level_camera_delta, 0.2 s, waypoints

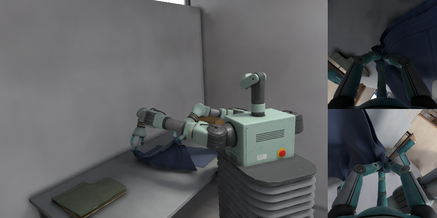R 40 502 1294, -62 57 -54, -31 -81 -50, 1, tips 0 -8 146, 5 6 145, -9 4 145. L -235 616 1471, -28 92 -26, 57 38 73, 2, tips 0 6 146, 8 -6 146, -7 -8 146. Base. Camera 1492, -2 24 97, 100 8 0

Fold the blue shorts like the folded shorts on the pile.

R499500499500500500541t500531476i466477463m536482465 L499500499500500500543t500467474i464523463m537525462 B503496500
